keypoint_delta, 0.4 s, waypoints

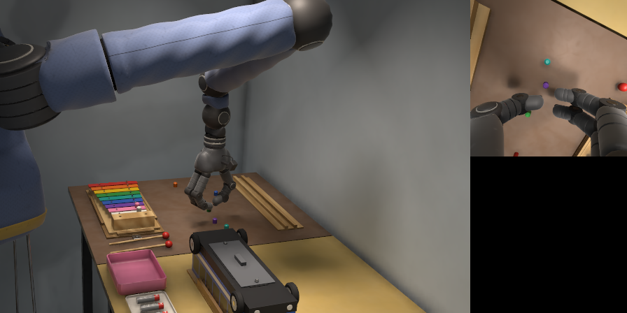R -29 669 1616, -1 100 -1, -75 -1 -66, 15, tips 0 -20 158, 15 19 160, -15 18 160. Base. Camera 719, 2 31 95, 100 -6 0

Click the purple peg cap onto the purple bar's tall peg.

R508515500506499502499500497t500501500i500500500m500500500 B500500500
